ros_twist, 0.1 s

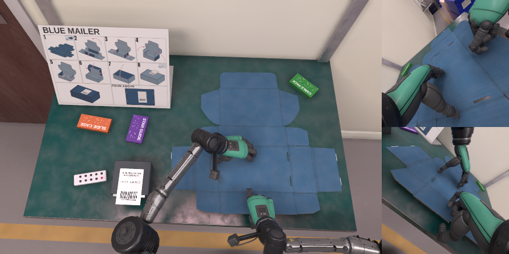R 386 24 789, 9 0 -100, 99 9 8, 30, tips 16 16 107, 16 78 108, 6 44 74, -10 40 66, -22 39 60. L 553 68 795, 3 -3 -100, -10 99 -3, 96, tips 16 13 123, 21 -106 124, 5 -106 125, -13 -107 122, -28 -104 102. Base. Camera 210 210 1848, 40 1 -91, 2 -100 0

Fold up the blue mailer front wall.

right_twist: {linear: {x: -0.004, y: -0.171, z: -0.004}, angular: {x: 0.00, y: 0.00, z: 0.00}}
right_gripper: {position: 0.030}
right_thumb: {thumb_x: 0.000, thumb_y: 0.000, thumb_z: 0.000}
right_index: {index_x: 0.000, index_y: 0.000, index_z: 0.000}
right_middle: {middle_x: 0.000, middle_y: 0.000, middle_z: 0.000}
right_ring: {ring_x: 0.000, ring_y: 0.000, ring_z: 0.000}
right_little: {little_x: 0.000, little_y: 0.000, little_z: 0.000}
left_twist: {linear: {x: 0.000, y: 0.000, z: 0.000}, angular: {x: 0.00, y: 0.00, z: 0.00}}
left_gripper: {position: 0.096}
left_thumb: {thumb_x: 0.000, thumb_y: 0.000, thumb_z: 0.000}
left_index: {index_x: 0.000, index_y: 0.000, index_z: 0.000}
left_middle: {middle_x: 0.000, middle_y: 0.000, middle_z: 0.000}
left_ring: {ring_x: 0.000, ring_y: 0.000, ring_z: 0.000}
left_little: {little_x: 0.000, little_y: 0.000, little_z: 0.000}
cmd_vel: {linear: {x: 0.000, y: 0.000}, angular: {z: 0.00}}
